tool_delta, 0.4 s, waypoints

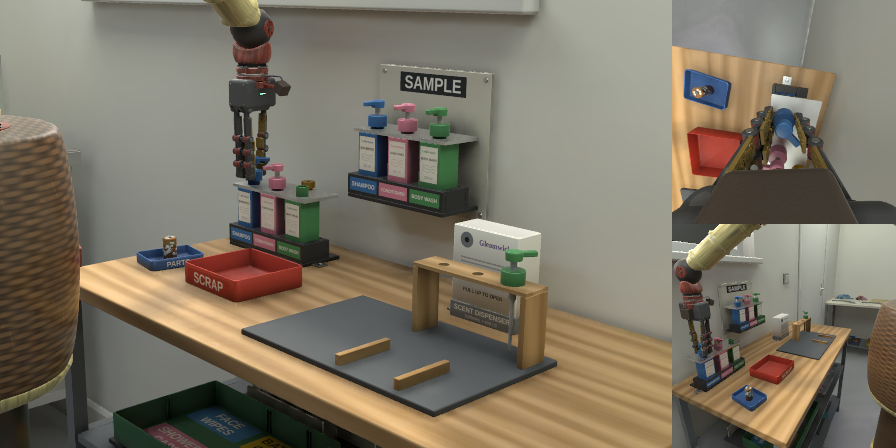R -165 353 1949, 0 100 0, 59 0 80, 33. Base. Camera 517, 0 23 97, 100 -1 0

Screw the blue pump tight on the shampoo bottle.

R498499502500500602493 B500500500
